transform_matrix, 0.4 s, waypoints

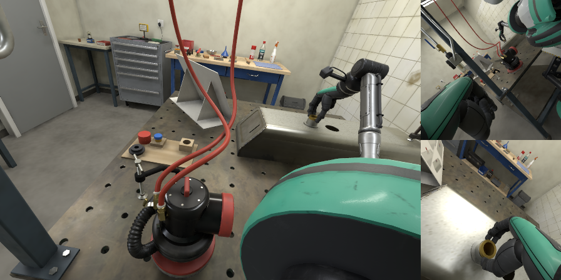R 202 -830 184, 3 3 -100, 59 -81 0, 32, tips 14 21 124, 24 69 126, 7 69 124, -11 43 56, -22 42 51. L 346 314 218, 5 -42 -91, -9 90 -42, 0, tips 21 -44 80, 17 -47 124, 6 -44 74, -10 -40 66, -22 -38 60. Base. Head -50 28. Camera 126 -71 443, 49 -68 -55, -76 -64 11
right matrix: 0.804 0.593 0.032 0.202 0.593 -0.805 0.027 -0.830 0.042 -0.003 -0.999 0.184; gripper: 0.032; thumb: 0.014 0.021 0.124; index: 0.024 0.069 0.126; middle: 0.007 0.069 0.124; ring: -0.011 0.043 0.056; little: -0.022 0.042 0.051
left matrix: -0.994 -0.094 0.052 0.346 -0.107 0.902 -0.418 0.314 -0.007 -0.421 -0.907 0.218; gripper: 0.000; thumb: 0.021 -0.044 0.080; index: 0.017 -0.047 0.124; middle: 0.006 -0.044 0.074; ring: -0.010 -0.040 0.066; little: -0.022 -0.038 0.060
base: 0.000 0.000 0.000
head: -0.872 0.488

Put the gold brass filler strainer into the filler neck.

right matrix: 0.786 0.618 0.004 0.209 0.618 -0.786 0.006 -0.822 0.007 -0.002 -1.000 0.214; gripper: 0.042; thumb: 0.014 0.016 0.125; index: 0.024 0.076 0.126; middle: 0.007 0.077 0.125; ring: -0.011 0.042 0.057; little: -0.022 0.041 0.052
left matrix: -0.994 -0.093 0.052 0.346 -0.107 0.902 -0.418 0.315 -0.008 -0.421 -0.907 0.218; index: 0.017 -0.048 0.125; middle: 0.006 -0.043 0.073; little: -0.022 -0.039 0.060
